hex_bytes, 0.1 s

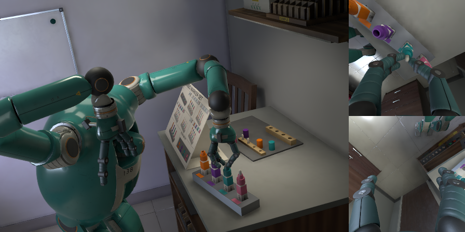R -222 486 920, 0 100 0, 38 0 93, 126, tips 0 -75 146, 12 74 147, -12 74 147. L 83 685 1205, 0 100 0, 92 0 -39, 11, tips 0 12 146, 12 -11 147, -12 -22 146. Base. Camera 832, -5 37 93, 99 14 0

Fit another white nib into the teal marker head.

800800800800800800000800800800800800800800800800800800800800800800D3580083D8008007CB7FF8007D7800800800800
